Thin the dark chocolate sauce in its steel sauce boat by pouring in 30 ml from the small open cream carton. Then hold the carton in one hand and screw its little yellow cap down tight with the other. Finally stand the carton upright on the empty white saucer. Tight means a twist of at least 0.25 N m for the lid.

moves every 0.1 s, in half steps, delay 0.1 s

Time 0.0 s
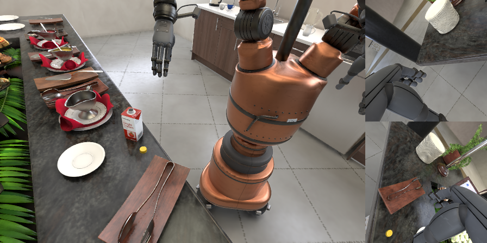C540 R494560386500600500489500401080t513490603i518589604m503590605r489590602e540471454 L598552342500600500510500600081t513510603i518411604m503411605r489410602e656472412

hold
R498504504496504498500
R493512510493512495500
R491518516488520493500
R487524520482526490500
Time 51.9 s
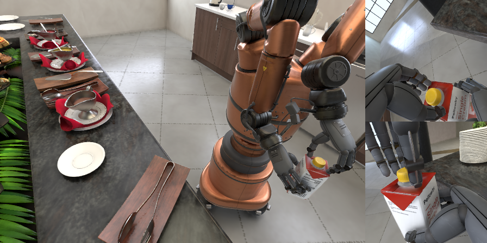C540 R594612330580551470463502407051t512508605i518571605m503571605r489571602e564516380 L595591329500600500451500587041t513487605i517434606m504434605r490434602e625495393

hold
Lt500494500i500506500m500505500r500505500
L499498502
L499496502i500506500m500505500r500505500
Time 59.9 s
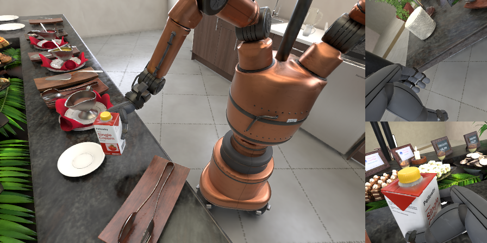C540 R456602355502553415400504500051t512508605i517571606m503571605r489571602e519516404 L632569334500600500551500586054t513494604i517428605m504428605r489427602e661473410

R400518520500526500500e474552504
R407524518500524500500e473560506
R426548516502520501500e478576501
R452568510502514501500e485582500
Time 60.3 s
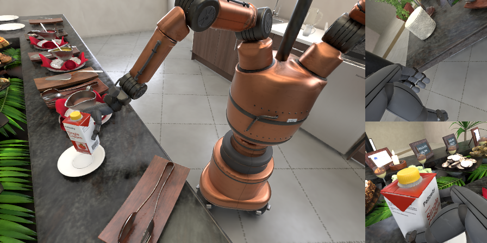C540 R431607360484553417402505521051t512508605i518571606m503571605r489571602e513527405 L632569334500600500551500586054t513494604i517428605m504428605r489427602e661473410

R479566504e490574498
R495552502500502500500
R502526501
hold
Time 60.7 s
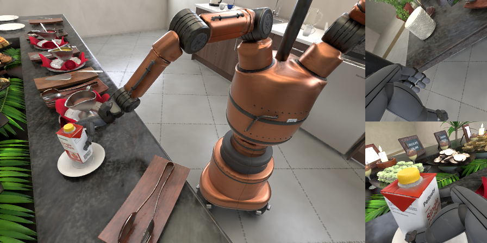C540 R424621361479554418404504527051t512508605i518571606m503571605r489571602e510543405 L632569333500600500551500586054t513494604i517428605m504428605r489427602e661473410

Rt502511499
R502498501
hold
hold
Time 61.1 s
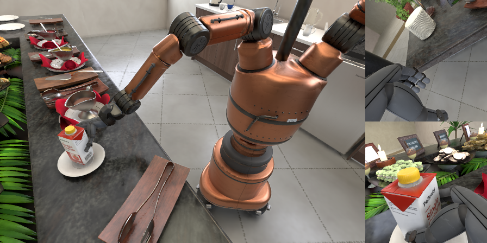C540 R424622361479554418404504527051t512508605i518571606m503571605r489571602e510544405 L632569334500600500551500586054t513494604i517428605m504428605r489427602e661473410

hold
hold
hold
R502500501
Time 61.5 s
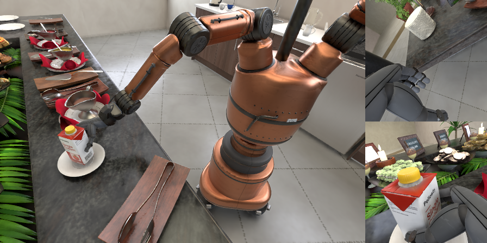C540 R425622361479554418404504527051t512508605i518571606m503571605r489571602e510544405 L632569334500600500551500586054t513494604i517428605m504428605r489427602e661473410

R502504501
R502508501
R500510500
R500510500
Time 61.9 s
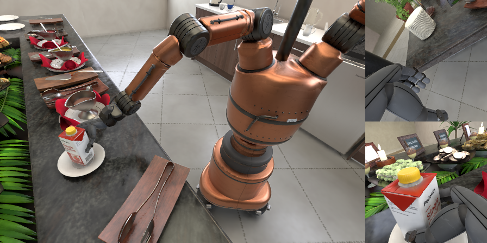C540 R425623361479554418404504527051t512508605i518571606m503571605r489571602e510545405 L632569334500600500551500586054t513494604i517428605m504428605r489427602e661473410

R502510501
R502508501
R502508501
R499510502
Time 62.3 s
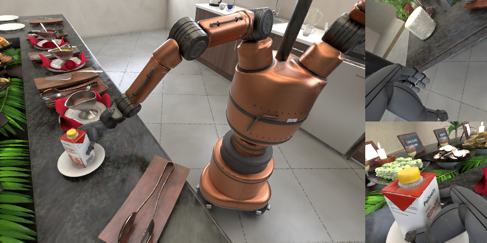C540 R425626361479554418404504527051t512508605i518571606m503571605r489571602e510547405 L632569334500600500551500586054t513494604i517428605m504428605r489427602e661473410

R499496502
hold
hold
R502498501
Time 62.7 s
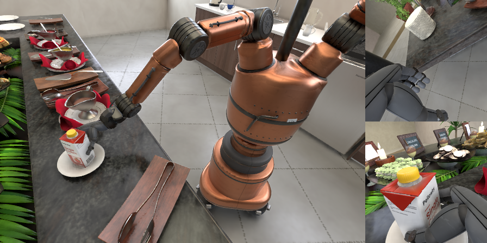C540 R425626361479554418404504527051t513508605i518571606m503571605r489571602e510547405 L632569334500600500551500586054t513494604i517428605m504428605r489427602e661473410

R502498501
hold
Rt501507500i499496500m500498500r501499500
Rt500502500i500499500m500499500r500499500
